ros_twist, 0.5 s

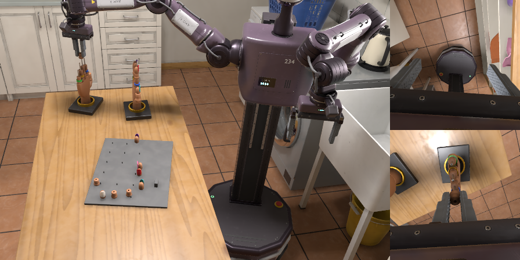R 59 -793 1133, 0 0 -100, -8 -100 0, 16. L 538 61 1184, 0 0 -100, 0 -100 0, 110. Base. Camera 1448 -215 1829, -81 -5 -59, -11 99 6

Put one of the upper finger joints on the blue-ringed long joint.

right_twist: {linear: {x: 0.001, y: 0.001, z: -0.013}, angular: {x: 0.00, y: 0.00, z: 0.00}}
right_gripper: {position: 0.000}
left_twist: {linear: {x: 0.000, y: 0.000, z: 0.000}, angular: {x: 0.00, y: 0.00, z: 0.00}}
left_gripper: {position: 0.110}
cmd_vel: {linear: {x: 0.000, y: 0.000}, angular: {z: 0.000}}
